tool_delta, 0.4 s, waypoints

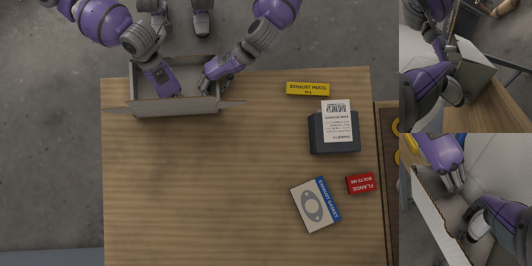R -86 1240 257, 1 100 -1, 52 -1 -86, 34, tips 15 26 123, 21 73 125, 4 75 125, -12 78 122. L 40 1219 247, -4 82 -58, 99 9 5, 19, tips 16 -34 123, 21 -68 125, 4 -67 125, -12 -65 122. Base. Camera 2057, -1 99 10, 100 1 0

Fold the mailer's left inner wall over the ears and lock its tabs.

R499498510501500500511t500491501i500502501m500501501r500500500 L497503496498498501484t501477490i499519494m500508498r500503499 B500500500
